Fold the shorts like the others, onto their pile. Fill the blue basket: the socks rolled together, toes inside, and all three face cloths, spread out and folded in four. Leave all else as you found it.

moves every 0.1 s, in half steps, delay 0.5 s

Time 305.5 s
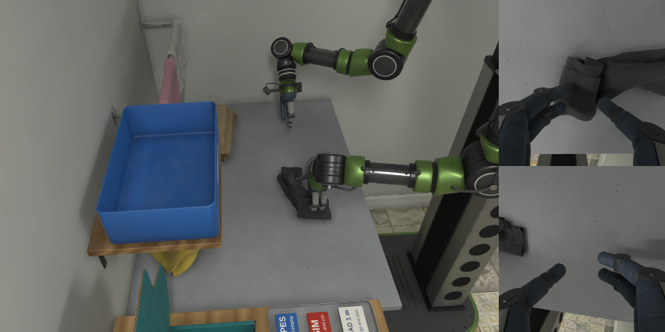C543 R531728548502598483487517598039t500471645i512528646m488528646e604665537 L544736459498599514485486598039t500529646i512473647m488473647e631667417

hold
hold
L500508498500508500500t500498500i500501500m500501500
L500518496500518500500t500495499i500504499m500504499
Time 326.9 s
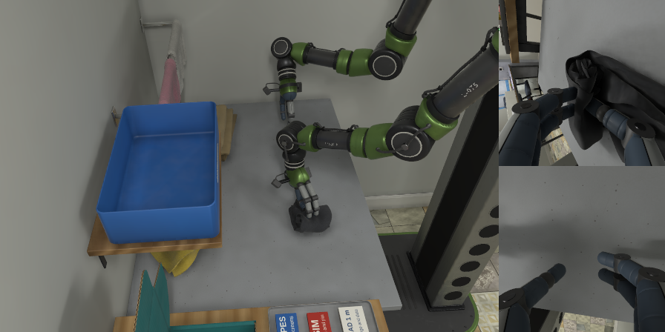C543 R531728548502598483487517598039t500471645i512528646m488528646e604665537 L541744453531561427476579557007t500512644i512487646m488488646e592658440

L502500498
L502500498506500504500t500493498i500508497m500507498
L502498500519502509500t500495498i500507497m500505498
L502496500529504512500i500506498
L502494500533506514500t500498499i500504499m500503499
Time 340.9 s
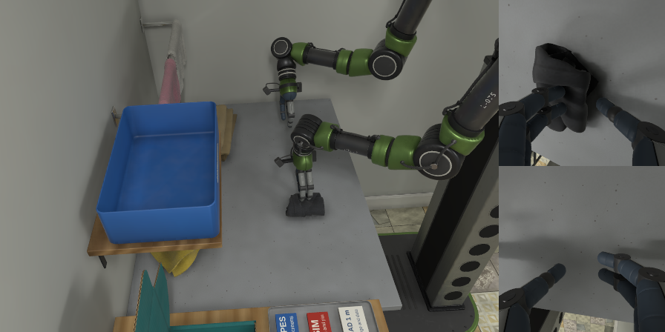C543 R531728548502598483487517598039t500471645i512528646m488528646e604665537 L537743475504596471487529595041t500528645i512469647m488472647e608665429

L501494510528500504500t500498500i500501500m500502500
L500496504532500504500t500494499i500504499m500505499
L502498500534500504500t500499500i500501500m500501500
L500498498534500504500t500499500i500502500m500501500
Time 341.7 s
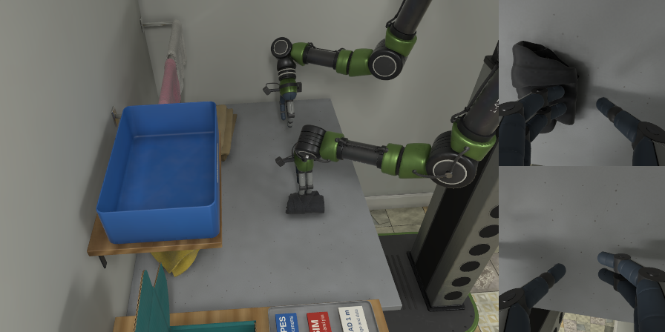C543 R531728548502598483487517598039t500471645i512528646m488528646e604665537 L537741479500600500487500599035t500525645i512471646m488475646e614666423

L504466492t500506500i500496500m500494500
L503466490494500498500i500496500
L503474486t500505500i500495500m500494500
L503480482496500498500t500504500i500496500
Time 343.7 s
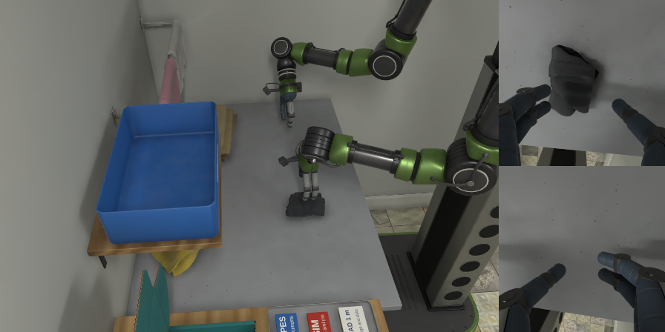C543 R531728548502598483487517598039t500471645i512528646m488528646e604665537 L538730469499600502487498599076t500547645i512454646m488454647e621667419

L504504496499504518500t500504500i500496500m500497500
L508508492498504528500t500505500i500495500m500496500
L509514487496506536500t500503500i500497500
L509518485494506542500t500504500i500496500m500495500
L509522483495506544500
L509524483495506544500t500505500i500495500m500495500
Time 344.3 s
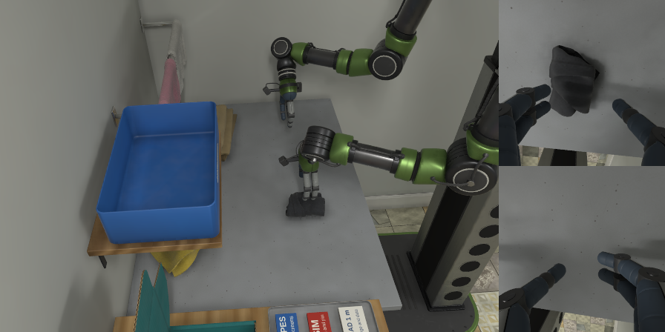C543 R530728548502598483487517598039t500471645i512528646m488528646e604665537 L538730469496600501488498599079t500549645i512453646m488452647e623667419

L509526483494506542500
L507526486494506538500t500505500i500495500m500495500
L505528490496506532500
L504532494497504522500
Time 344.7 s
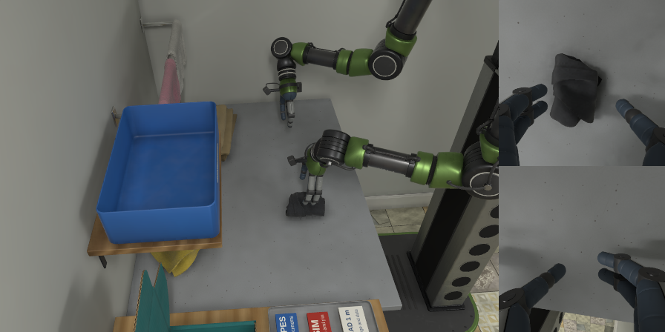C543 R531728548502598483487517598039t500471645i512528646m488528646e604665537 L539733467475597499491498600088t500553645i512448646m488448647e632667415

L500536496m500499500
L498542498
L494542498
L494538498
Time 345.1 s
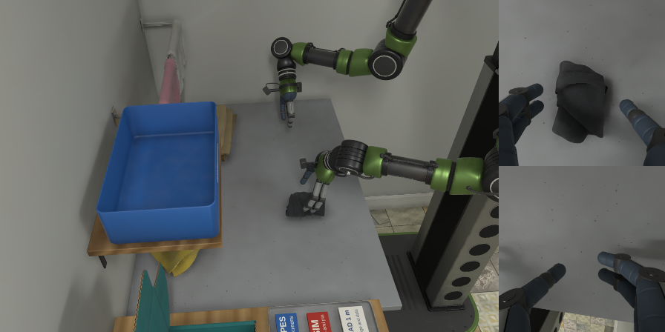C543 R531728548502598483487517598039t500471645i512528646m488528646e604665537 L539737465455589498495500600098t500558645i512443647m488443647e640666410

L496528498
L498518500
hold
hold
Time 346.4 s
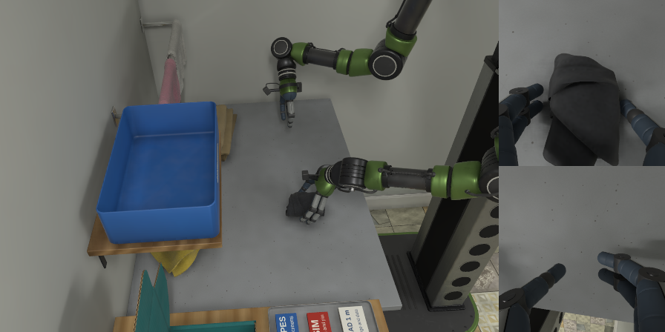C543 R531728548502598483487517598039t500471645i512528646m488528646e604665537 L538747464450587498496500600091t500554646i512446647m488445647e637666412

Lt500498500m500503500
Lt500496500i500503500m500504500
Lt500495500i500504500m500504500
Lt500495500i500504500m500505500
Lt500496500i500504500m500505501
Lt500500499m500505500
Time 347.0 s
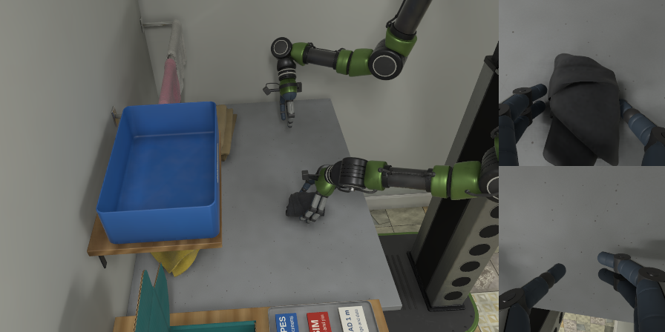C543 R531728548502598483487517598039t500471645i512528646m488528646e604665537 L538747464450587498496500600084t500550646i512450647m488447646e637666412

Lt500498500m500503500
Lt500495500i500503500m500505500
Li500504500
Lt500495500m500505500
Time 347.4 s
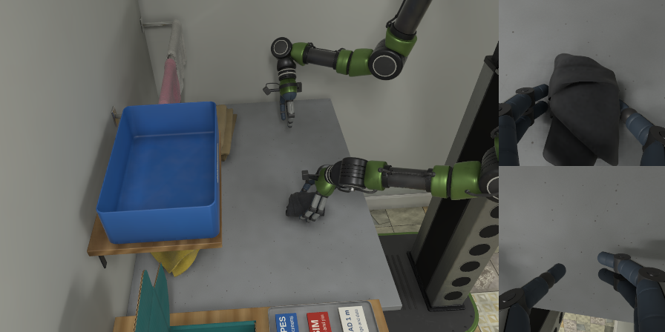C543 R531728548502598483487517598039t500471645i512528646m488528646e604665537 L538747464450587498496500600074t500544645i512455647m488452647e637666412

Lt500496500i500504500m500505500
Lt500496500i500504500m500505500
Lt500496499i500504499m500505500
Lt500496499i500504499m500506500
Lt500496500i500504500
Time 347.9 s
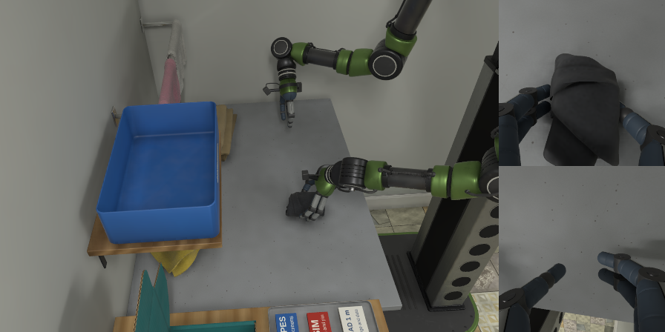C543 R531728548502598483487517598039t500471645i512528646m488528646e604665537 L538747464450587497496500600066t500539645i512458647m488455646e637666412

Lt500497500i500504500m500505500
Lt500497500i500504500m500505500
Lt500497500i500504500m500505500
Lt500497500m500505500
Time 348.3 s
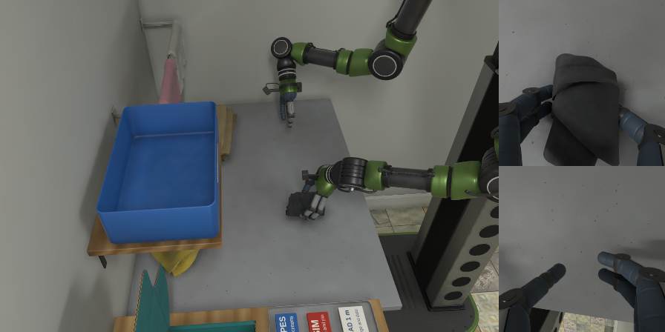C543 R531728548502598483487517598039t500471645i512528646m488528646e604665537 L538747464450587498496500600057t500535645i512462646m488459646e637666412

Lt500497500i500503500
Lt500497500i500504500m500504500
Lt500497500m500504500
Lt500497500i500504500m500504500
Lt500497500m500505500
Li500503500
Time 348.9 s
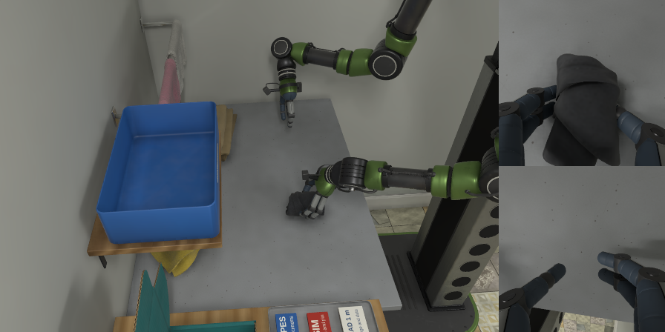C543 R531728548502598483487517598039t500471645i512528646m488528646e604665537 L538747464450587498496500600047t500530645i512467646m488465646e637666412

Lt500497500i500503500m500505500
Li500504500
Lt500497500m500504500
Lt500497499i500504499m500504499
Lt500497499
Lt500497499i500504499m500503499
Lt500498500i500502500m500502500
Lt500499500
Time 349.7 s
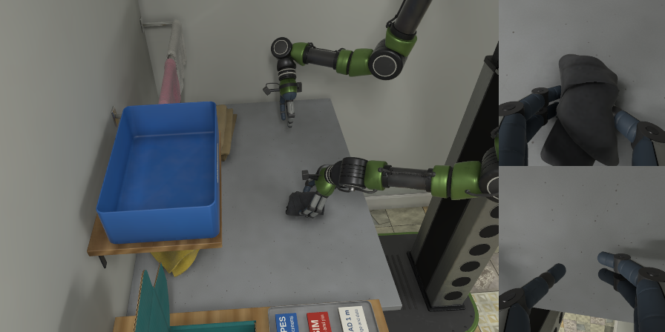C543 R531728548502598483487517598039t500471645i512528646m488528646e604665537 L538747464450587498496500600035t500524645i512472646m488471646e637666412

hold
Lt500499500i500502500
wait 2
L502494498i500502500
L502490498m500501500
L502480498
L500472498t500498500i500502500
L498456494m500501500
L495442486i500502500
L491422475i500503499m500501500
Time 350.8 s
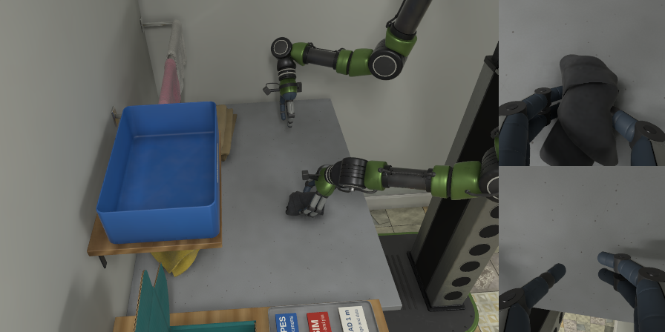C543 R531728548502598483487517598039t500471645i512528646m488528646e604665537 L538747464450587498496500600032t500523645i512474646m488474646e638666411

L488406467m500501500
L486398459
L485398457t500498500i500502500m500501500
L488414463
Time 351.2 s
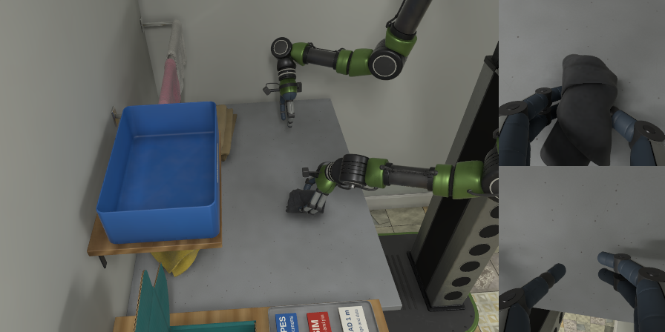C543 R531728548502598483487517598039t500471645i512528646m488528646e604665537 L537742464450587498496500600030t500522645i512475647m488474646e639666411

L492434470
L497462482m500501500
Lt500498499i500503499m500502500
L500494496t500497499
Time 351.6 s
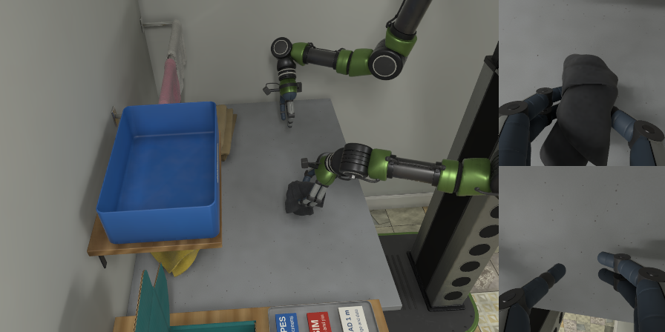C543 R531728548502598483487517598039t500471645i512528646m488528646e604665537 L535728459450587498496500600029t500521645i512476646m488475646e643665411

Lt500498499
Lt500499500i500502500
L502498500
hold
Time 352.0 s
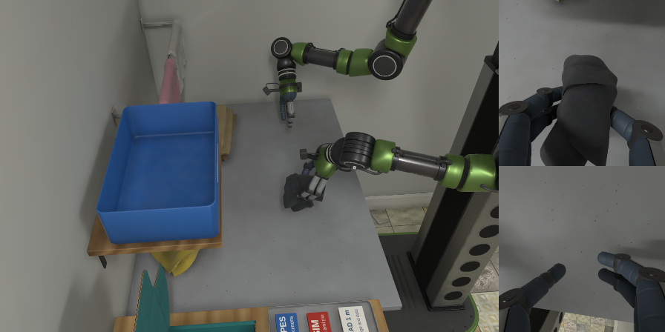C543 R531728548502598483487517598039t500471645i512528646m488528646e604665537 L534717454450587498496500600028t500520645i512476646m488476646e644665412

Lt500498500i500503500
hold
hold
Li500503499m500501500
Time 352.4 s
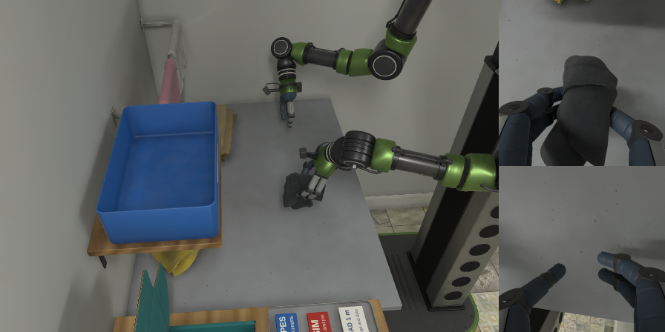C543 R530728548502598483487517598039t500471645i512528646m488528646e604665537 L533717454450587498496500600026t500520645i512477646m488477646e644665412

hold
Lt500498499
Lm500501500
hold
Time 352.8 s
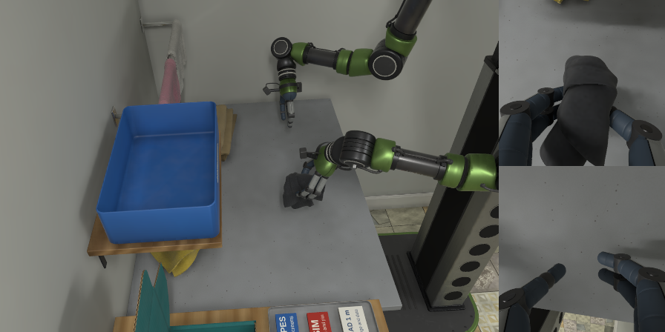C543 R531728548502598483487517598039t500471645i512528646m488528646e604665537 L533717454450587498496500600025t500519645i512477647m488477646e644665412

hold
hold
hold
hold
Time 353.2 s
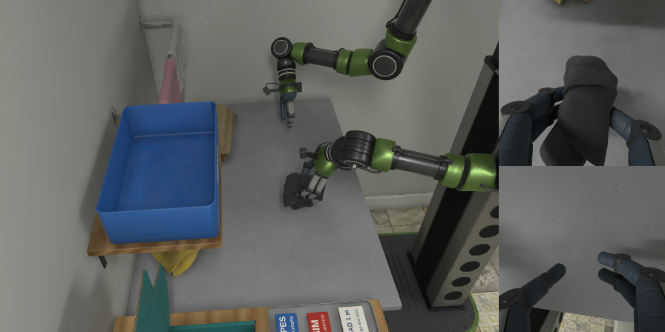C543 R531728548502598483487517598039t500471645i512528646m488528646e604665537 L533717454450587498496500600024t500519645i512478646m488477646e644665412

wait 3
L498488494500500504500
L493476490500500506500
L485452481501500510500
L478432473501500512500
L470410464499500512500
L466394458499500514500
L461380452499500514500
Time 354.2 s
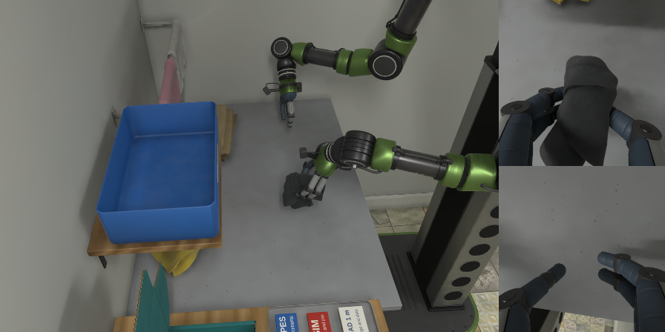C543 R531728548502598483487517598039t500471645i512528646m488528646e604665537 L533716454449586498496500600024t500519644i512478646m488478646e645665412

L459374450499500514500
L457372448499500514500
L459374450499500514500
L463378450499500512500
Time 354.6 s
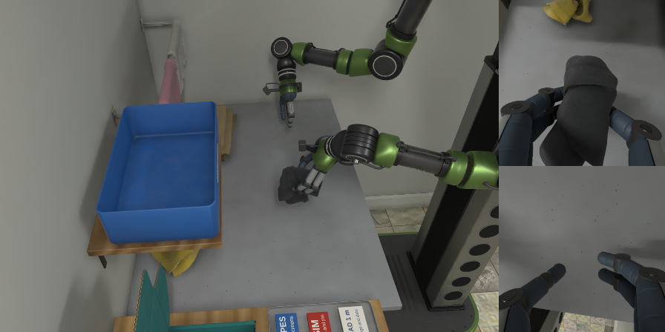C543 R531728548502598483487517598039t500471645i512528646m488528646e604665537 L528703449444583498496500600024t500519644i512478646m488478646e645665413

L465380452499500512500
L467378450499500510500
L467376450499500512500
L465374450499498510500
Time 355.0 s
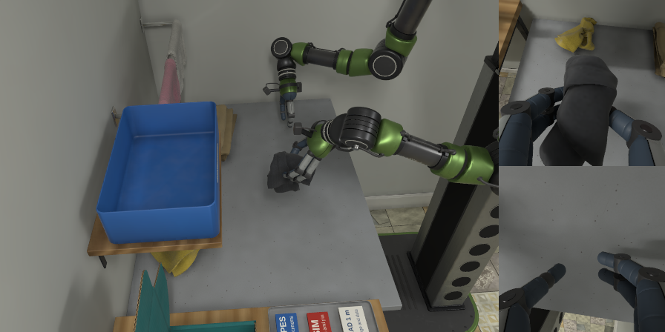C543 R531728548502598483487517598039t500471645i512528646m488528646e604665537 L521683441437578498496500600024t500519644i512478646m488478646e639666416

L465374450499498510500
L461378450498498508500
L455384450500500508500
L447388451
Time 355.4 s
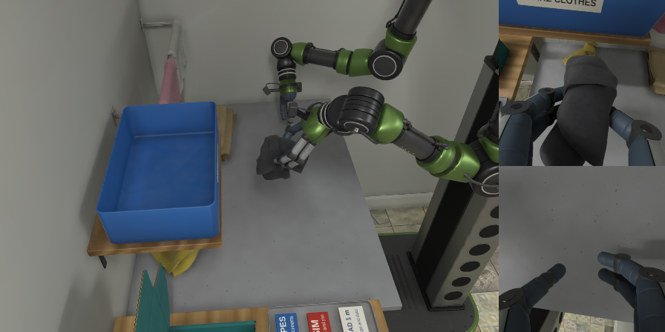C543 R531728548502598483487517598039t500471645i512528646m488528646e604665537 L515663433433574498496500600024t500519644i512478646m488478646e627667418

L437392452
L427404454
L417420459
L406446463498500496500
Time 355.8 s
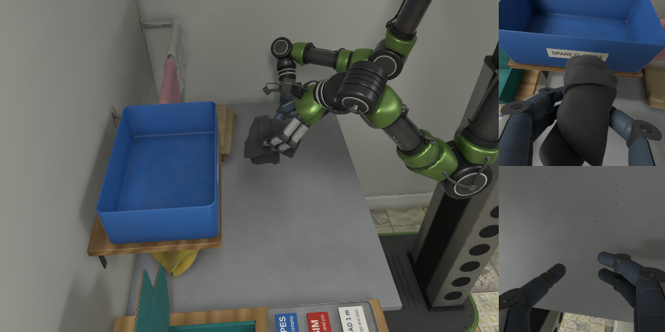C543 R530728548502598483487517598039t500471645i512528646m488528646e604665537 L508644425429570497496500600024t500519644i512478646m488478646e609666416

L394468468500500492500
L382482471499498488500
L374488473501498486500
L374490475501500484500
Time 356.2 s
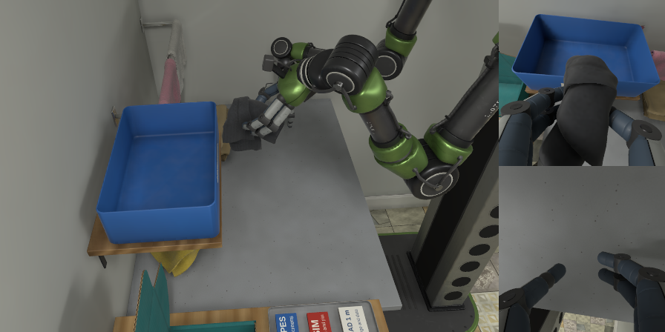C543 R530728548502598483487517598039t500471645i512528646m488528646e604665537 L497628418428569498496499600024t500519644i512478646m488478646e588659411

L383492479501500484500
L407494483499500486500t500498500m500501500
L433496490499500488500i500503500m500502500
L462496494500500492500
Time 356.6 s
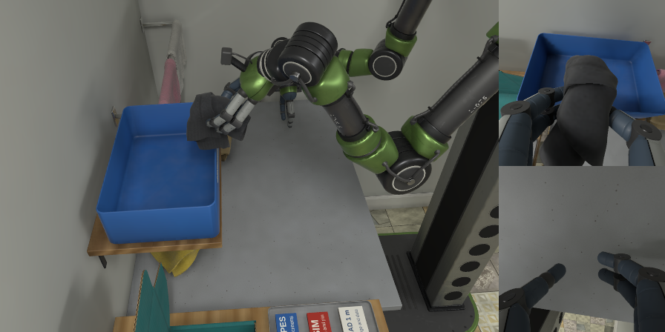C543 R531728548502598483487517598039t500471645i512528646m488528646e604665537 L479624413433574497496500600024t500519644i512478646m488478646e571649407

Lt500497499i500504499
Lt500498500i500503499
hold
hold
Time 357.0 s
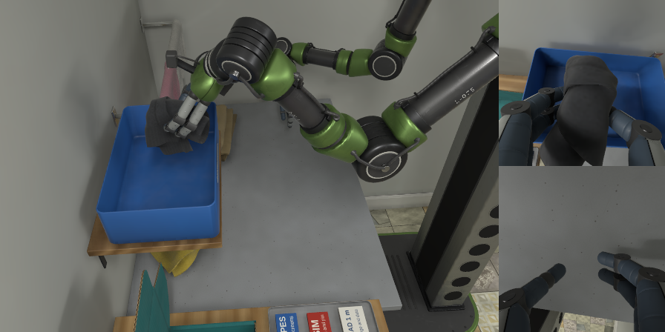C543 R530728548502598483487517598039t500471645i512528646m488528646e604665536 L462623410440580497496500600023t500518645i512478646m488478646e558638405

Li500503499
Lt500497499
hold
L504498502
hold
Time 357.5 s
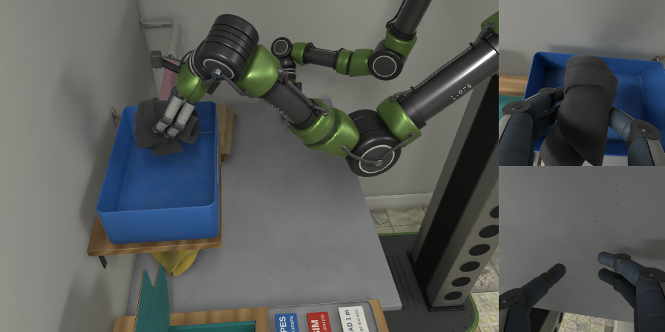C543 R530728548502598483487517598039t500471645i512528646m488528646e604665536 L459623410441581497496500600022t500518645i512479646m488479646e556636405

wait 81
L498512498500500496500
L492528498500500492500
L482556497501500488500
L474578496501500486500
L468598494501500486500
L467606492501500484500
L469604492501500486500
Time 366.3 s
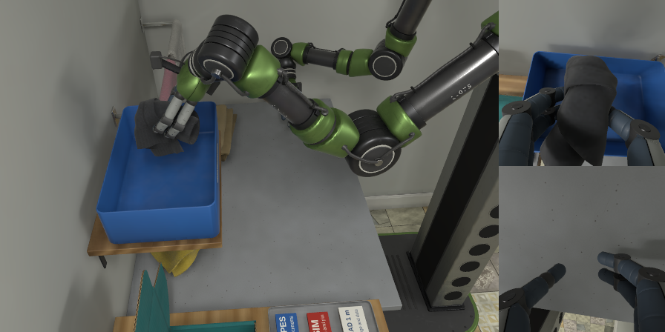C543 R531728548502598483487517598039t500471645i512528646m488528646e604665536 L459625410442582497496500600022t500518645i512479646m488479646e556635405

L475596491499500488500
L483582489500500492500
L491568486
L497556482
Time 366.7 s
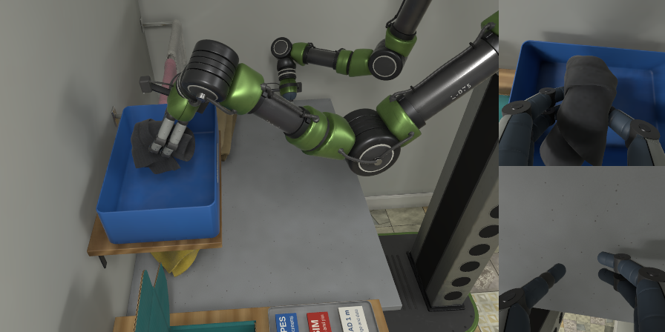C543 R530728548502598483487517598039t500471645i512528646m488528646e604665536 L454639409449586498496500600022t500518645i512479646m488479646e556635405

L499550480
L499542478
L499538480
L501530482
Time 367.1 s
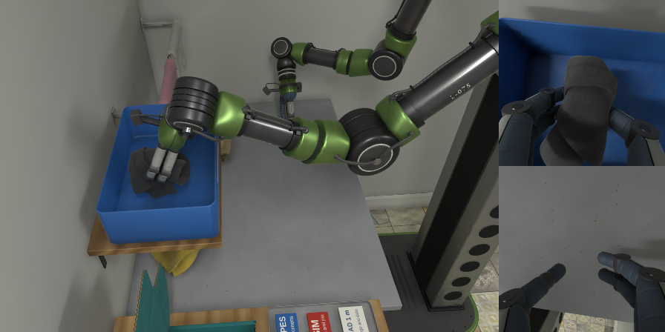C543 R530728548502598483487517598039t500471645i512528646m488528646e604665536 L450654407455589498496500600022t500518645i512479646m488479646e556635405

L503526484
L503518486
L503514488
hold
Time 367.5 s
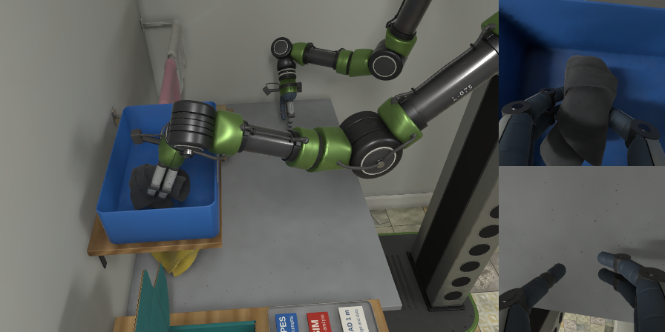C543 R531728548502598483487517598039t500471645i512528646m488528646e604665536 L449661404455589498496500600022t500518645i512479646m488479646e557636404

hold
hold
hold
hold
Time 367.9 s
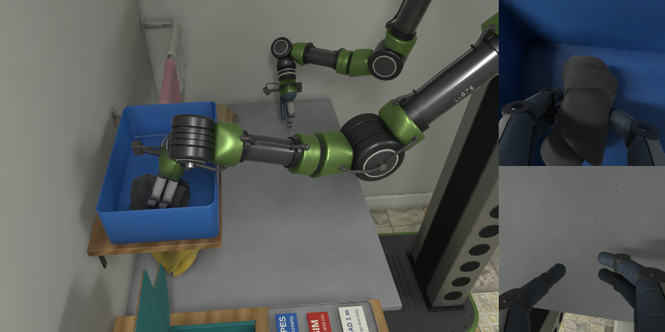C543 R531728548502598483487517598039t500471645i512528646m488528646e604665536 L449665402455589498496500600022t500518645i512479646m488479646e558637403

Lt500499500
Lt500502500i500501500
Lt500505500i500499500m500499500
Lt500503500i500501500m500500501
L502500500t500507500i500496500m500496500
Lt500504500i500498500m500499500
L502502500t500509500i500492500m500494500
Lt500504500i500496500m500498500
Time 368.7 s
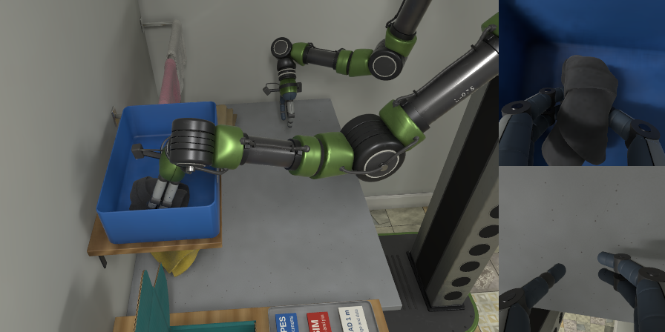C543 R531728548502598483487517598039t500471645i512528646m488528646e604665536 L449666401455589498496500600024t500519645i512479646m488479646e558637403

Lt500506500i500493500m500493500
L504500500t500502500i500497500
hold
hold
